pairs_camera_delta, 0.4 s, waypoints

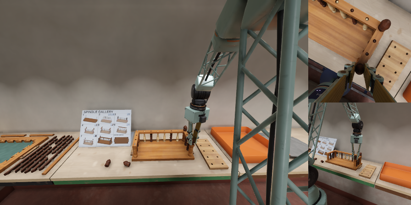R 259 256 696, 0 94 34, 92 -13 37, 27. Base. Head -21 20. Camera 1482, 0 -94 -34

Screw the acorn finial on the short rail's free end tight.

position x=-1 y=-2 z=+2 rotation rx=-0.1 ry=+36.6 rz=+13.3 grip=-26 | base forward=+0 left=+0 turn_left=+0.0
